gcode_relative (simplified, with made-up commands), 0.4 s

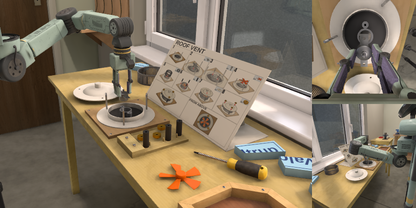R 618 -185 110, 0 1 -100, -100 1 0, 36. Base. Camera 134 -1264 568, 46 79 -40, 86 -50 1

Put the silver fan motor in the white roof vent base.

G91 G1 X-2.7 Y-21.0 Z-14.3 A-0.2 B0.4 C0.6 S23.2
